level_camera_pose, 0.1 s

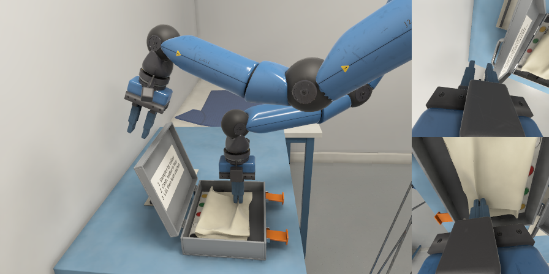R 56 525 748, 0 100 0, -99 0 16, 3. L -186 290 723, -40 91 6, 90 41 -15, 27. Base. Camera 579, -3 41 91, 100 7 0
R514631437500600500401500516003 L454572431460591506590541485027 B500500500

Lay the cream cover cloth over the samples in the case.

R514630438500600500401500516006
